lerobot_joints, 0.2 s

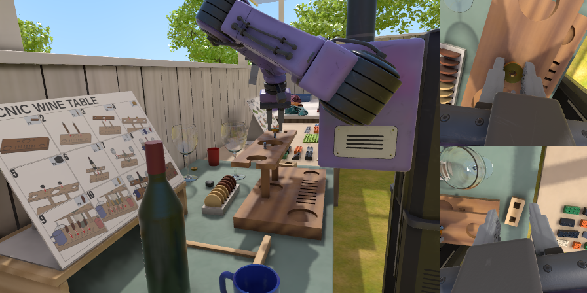R joints 143 87 72 113 -21 -140 69, 404 -400 1126, 20 6 -98, 26 -97 0, 40. L joints 122 -6 81 104 -49 -68 45, 278 -189 982, 6 -27 -96, -98 -18 -1, 25. Torso joints 707. Base. Camera 113 773 1153, 35 -91 -24, -94 -34 -5
{"right_j1.pos": 142.6, "right_j2.pos": 86.6, "right_j3.pos": 72.3, "right_j4.pos": 113.3, "right_j5.pos": -21.2, "right_j6.pos": -139.9, "right_j7.pos": 68.5, "right_grip.pos": 43, "left_j1.pos": 122.2, "left_j2.pos": -6.0, "left_j3.pos": 81.4, "left_j4.pos": 104.1, "left_j5.pos": -49.5, "left_j6.pos": -68.1, "left_j7.pos": 45.2, "left_grip.pos": 27, "t1.pos": 707.4, "forward.pos": 0.0, "left.pos": 0.0, "turn_left.pos": 0.0}

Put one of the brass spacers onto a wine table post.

{"right_j1.pos": 142.5, "right_j2.pos": 86.7, "right_j3.pos": 72.3, "right_j4.pos": 113.4, "right_j5.pos": -21.5, "right_j6.pos": -139.7, "right_j7.pos": 68.4, "right_grip.pos": 43, "left_j1.pos": 120.9, "left_j2.pos": -6.1, "left_j3.pos": 81.4, "left_j4.pos": 104.1, "left_j5.pos": -50.8, "left_j6.pos": -68.5, "left_j7.pos": 45.8, "left_grip.pos": 0, "t1.pos": 708.4, "forward.pos": -0.1, "left.pos": 0.0, "turn_left.pos": 0.0}
